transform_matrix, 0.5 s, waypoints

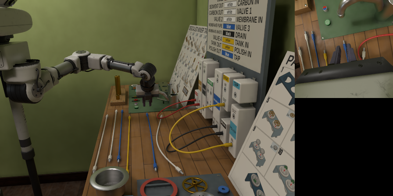R 718 270 73, -2 50 -86, 100 3 0, 20. Base. Camera 659 -950 505, 5 95 -31, 100 -6 -4
matrix: -0.021 1.000 -0.015 0.718 0.864 0.026 0.502 0.270 0.503 -0.002 -0.865 0.073; gripper: 0.020
base: 0.000 0.000 0.000

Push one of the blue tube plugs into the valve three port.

matrix: -0.026 0.999 -0.020 0.716 0.865 0.032 0.501 0.273 0.501 -0.004 -0.865 0.014
